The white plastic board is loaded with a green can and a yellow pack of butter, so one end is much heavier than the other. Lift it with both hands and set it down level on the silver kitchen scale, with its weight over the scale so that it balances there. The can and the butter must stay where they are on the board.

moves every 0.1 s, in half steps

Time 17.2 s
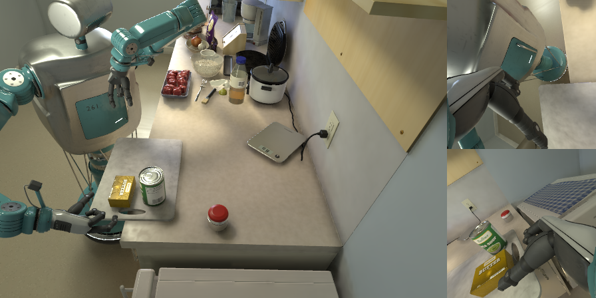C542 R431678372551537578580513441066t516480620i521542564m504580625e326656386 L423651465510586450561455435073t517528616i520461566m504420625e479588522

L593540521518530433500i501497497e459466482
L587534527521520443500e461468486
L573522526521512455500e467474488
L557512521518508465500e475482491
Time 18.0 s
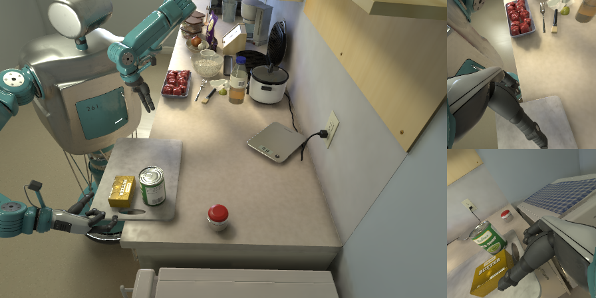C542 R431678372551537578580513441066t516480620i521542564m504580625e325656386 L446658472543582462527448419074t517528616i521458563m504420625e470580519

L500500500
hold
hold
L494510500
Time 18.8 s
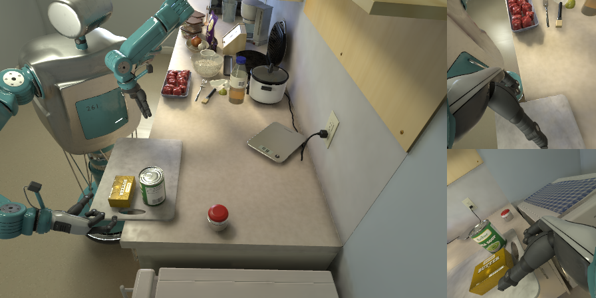C542 R431679372550538578580513442066t516480620i521542564m504580625e325656387 L442666471543582462527448419075t517528616i521458563m504420625e468582513

R494514500500498504500 L474564495
R494516502500498504500 L482562495
R496520504500498506500 L490558493
R500524506500500508500 L496552492
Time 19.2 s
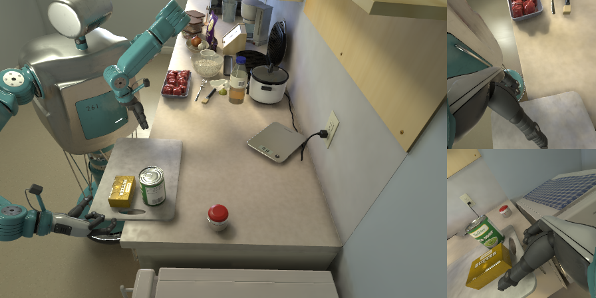C542 R429682373548540579581516443066t516480620i521542564m504580625e326656387 L439679470543582462527448419075t517528616i521458563m504420625e466586504

R502526508500500508500 L499548490e490518469
R502526508500500508500 L500540492e491516475
R502526506499500510500 L498536494e505526478
R504524504499500514500 L500532498e513534481
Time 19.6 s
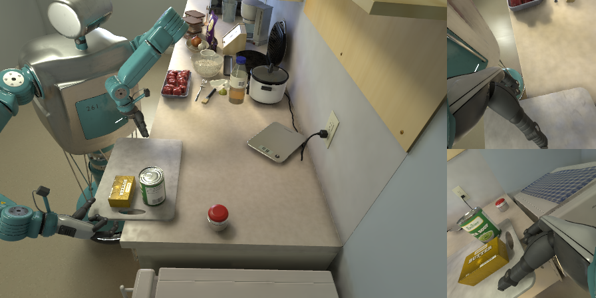C542 R430688374545543578579522443066t516480620i521542564m504580625e326657387 L439687469543582462527448419075t517529616i521458563m504420625e465590498

R504524504499500516500 L500528498e513534483
R501518510499500514500 L501522490e511530485
R501512518 L501514482e509526486
R501508524 L501508476e507522488
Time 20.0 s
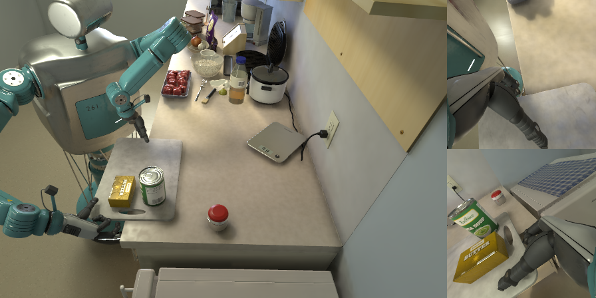C542 R430692377542546578577527443066t516480620i521542564m504580625e327656386 L439691466543582462527448419075t517529616i521458563m504420625e467597495

R498504526 L500504474e505522488
R498500528 L500500472e503516490
R498498526500500498500 L502496474
R497498518501500486500 L501494484
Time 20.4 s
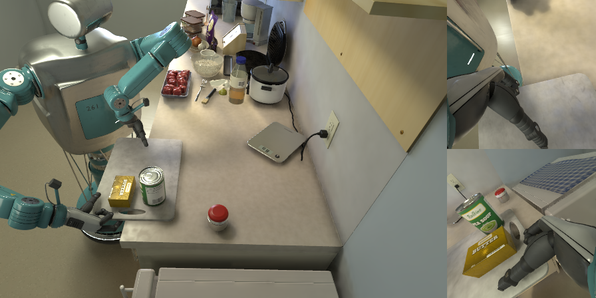C542 R430692382542546578578526443067t516480620i521542564m504580625e325655387 L439691461543582462527448419075t517529616i521458563m504420625e468600493

R494498506502500474500 L500492494
R492496500502498470500 L500488500
R496490500502498472500m501498500e489550521 L500484502
R496482498499500476500m502497500e493558526 L500478502m499501500
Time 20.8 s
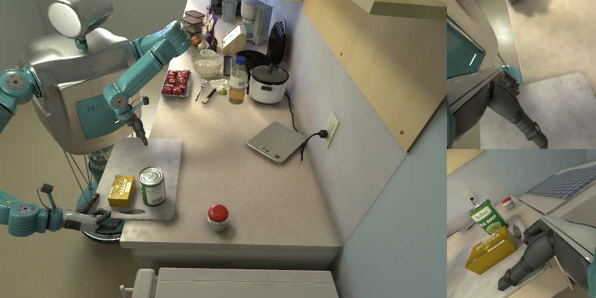C542 R429691382549536579582512444067t517480620i521542564m502582625e322662390 L439689460543582462527448419076t517529616i521458563m504418626e468599493

R496474498499502482500m505495499e493540520 L498472502m499503499
R496468498499502488500t496502501m505495499e493516510 L498470502m499506499
R500466500t491505502m505496499e496506504 L498470502m500509498
R500470500t486508502m505498499 L500476500m501511497
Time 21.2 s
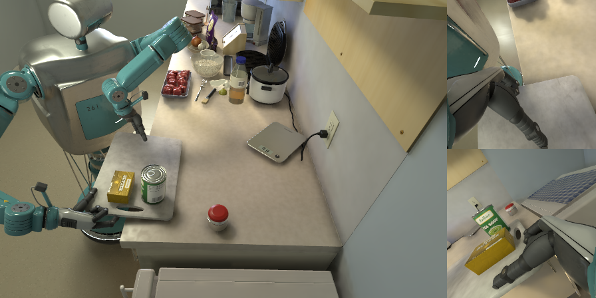C542 R429686382551532580582511443067t525479620i521542564m502579625e320667392 L439683461543581462527448419076t517529616i521458563m503417625e468597496

Rt482508501m505500499 Lm502513497
R500490502492500492500t483509501m506501499 Lm503513497
Rt485508502 L496496502
Lm502508498
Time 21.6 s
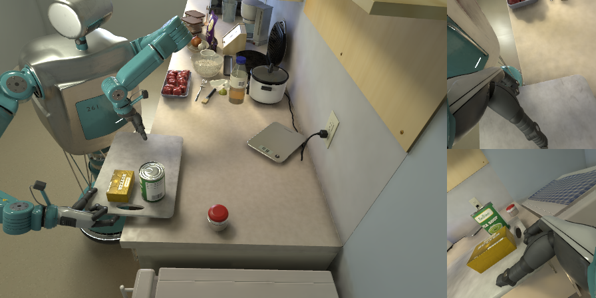C542 R429685382551532580582511444066t521482621i521542564m503583625e320667392 L439683460543581462527448419073t517529616i521458563m506423624e468596496

L498494502m500504500
R506492504 L504492504502500500500m498500501
R512488509 L512488509m496498501
R519482513492502492500 L519484513504500498500m495498500
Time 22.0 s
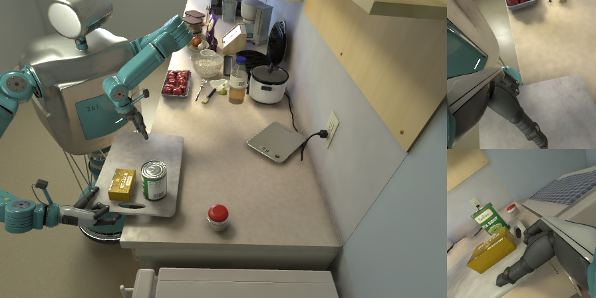C542 R430684383551532580582511444065t521482621i521542564m503583625e321667392 L441682461544581462526448419076t517529616i521458563m503417626e469596497

R525478517 L527480518m496501498
R533474522493504490500 L537476522504502498500m500505497
R543474527489506487500 L547476527506502498500m504508497
R552480533487506487500 L558482531508502496500m505509498
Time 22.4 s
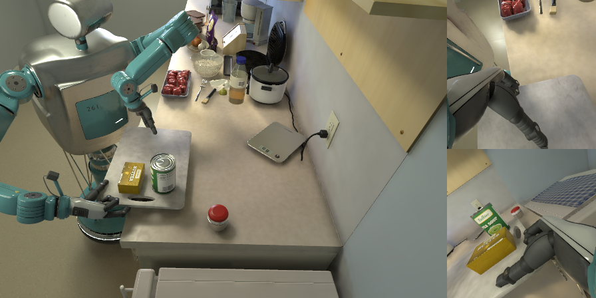C542 R438680388553532579581508442066t521482621i521542564m503583625e324667391 L450678465545581463524449417076t517529616i521458563m502417625e473594503

R560486538487506487500 L566488536508502494500
R564492542489508489500 L574492540508502494500
R567494546 L578494543508502494500
R571494546492506492500 L580494545508502492500e529498558
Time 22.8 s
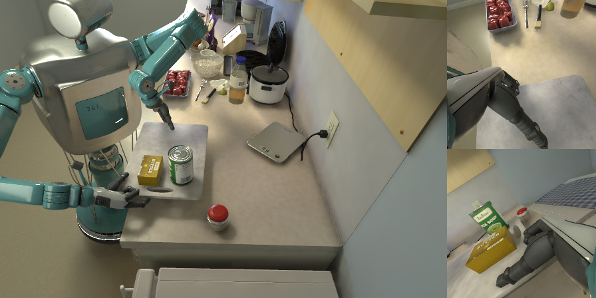C542 R452679396556532577579506440066t520482621i521542564m504583625e333667390 L466677473548581466520452415075t517529616i521458563m504419624e480594514

R573496546492508492500 L582496545508502492500e523496557
R571494546492508492500 L582496545508502492500
R571494546 L580496545508502492500
R571496546492506492500 L580496543508502492500e534528562
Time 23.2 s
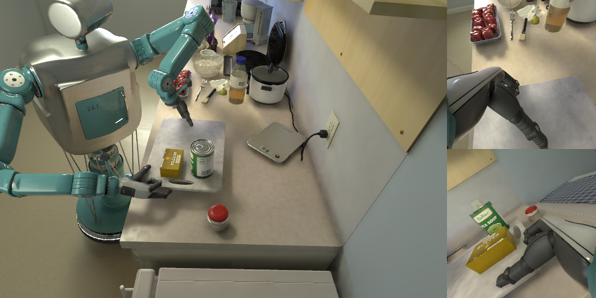C542 R467679405558532575578506437066t520482621i521542564m504583625e346667389 L483678482552579468516455412075t517529616i521458563m504419624e486595526

R571496546492508494500e568488506 L582494543508504492500e534536566
R571496546490508493500 L582496543508504492500e532542566
R573494546490508491500 L582496543507502490500e522534561
R574498544492508492500 L582496543507502490500
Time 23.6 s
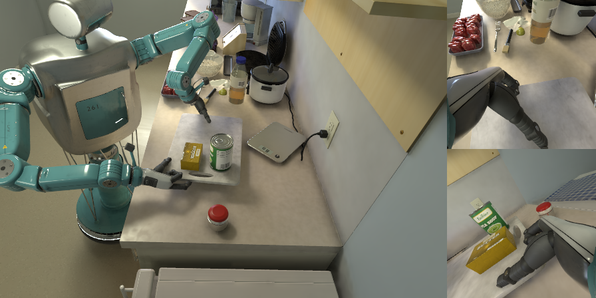C542 R483679415561532573575506434066t519482621i521542564m504583625e360666392 L501678491556578470511458410076t517529616i521458563m504418624e493603540

R574496542492508494500 L582494541508502492500e511526555
R572498544490508493500 L580494541508502492500e511534553
R572498542 L580494541507502490500
R568496542492506494500 L576494538507502490500
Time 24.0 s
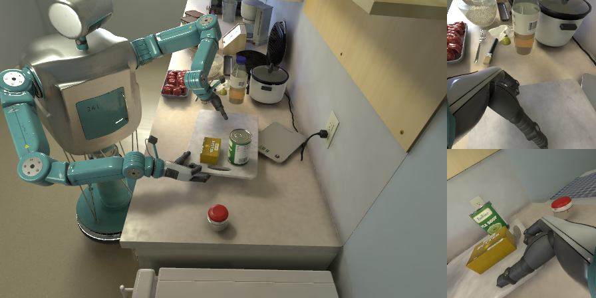C542 R498679424563532571573506432065t520482621i521542564m504583625e375670400 L518678499559576472507461408076t517529616i521458563m504418624e495609552

R562496540492508494500 L568494536506502492500e504530536
R554498533 L560494532506502492500
R548498529490506493500 L553494527506502494500
R539496522 L543492521504502494500e501516516
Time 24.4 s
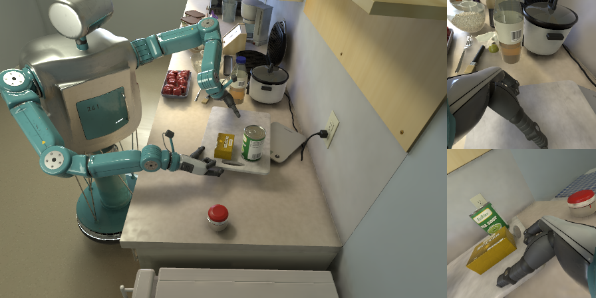C542 R509679431565531569571506430066t519482621i521542564m504583625e387670408 L531678505562574474504464407075t517529616i521458563m504418624e495614559

R529496518 L533492516504500494500e501516516
R521496513490504493500e523494517 L523492511e502512508
R516498509e515496513 L514492507
Re510498509 L506490502502500498500
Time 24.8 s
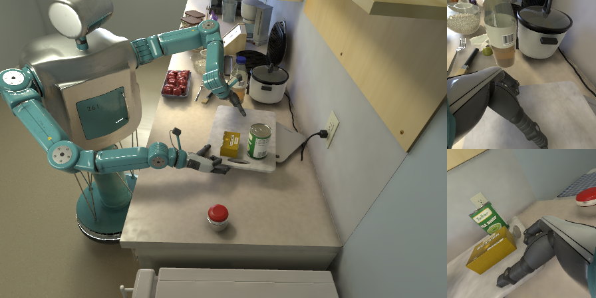C542 R513679433566532569571506430066t519482621i521542564m504583625e391667412 L536678508563573475503464407075t517529616i521458563m504419624e496617562

Re504508506
Re502508504
Re502506504
Re502510506
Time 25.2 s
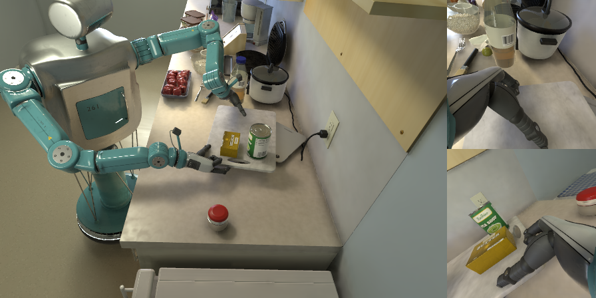C542 R513679433566532568571506430066t519482621i521542564m504583625e392667412 L536678508563573474503465407075t517529616i521458563m504419624e496618562

hold
hold
hold
R500494500
Re502510502 L496492502e500502500
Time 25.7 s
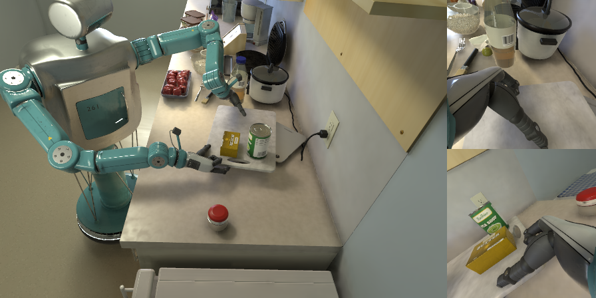C542 R513679433566532568571506429066t519482621i521542564m504583625e392667412 L536678508564573474503465407076t517529616i521458563m504418624e496618562

R500492500e504518498 Le500510502
Re504530494 L496492500e502516504
Re507536490 Le502522504
Re507540488 Le502526504
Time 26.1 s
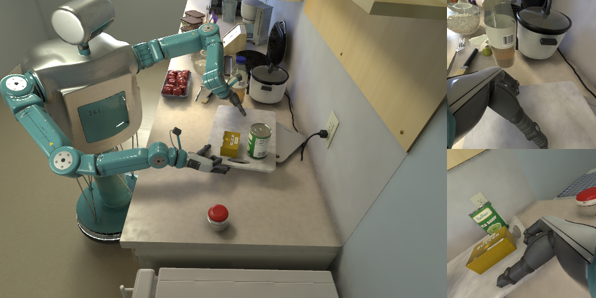C542 R513679433566532568571506429066t519482621i521542564m504583625e392671410 L536678508563573474503464407076t517529616i521458563m504418624e496621563

Re509540486 Le502528504
Re511540487 Le504530504
Re511538487 Le504530502
Re513538487 Le504528500
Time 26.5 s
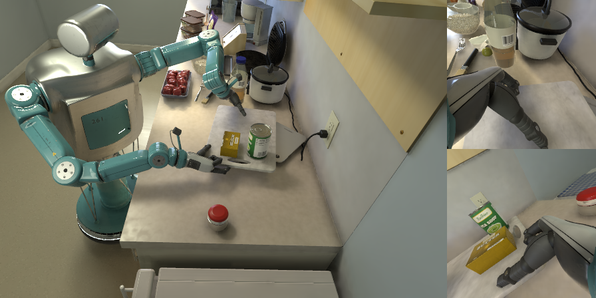C542 R513679433566532569571506430066t519482621i521542564m504583625e394679407 L536678508563573474503464407076t517529616i521458563m504418624e497628564

R498494500e513538487 Le504530500
Re513534489 L496494500e504528498
Re510526493 Le504522498
R500492500e508518494 L496494500e502512498
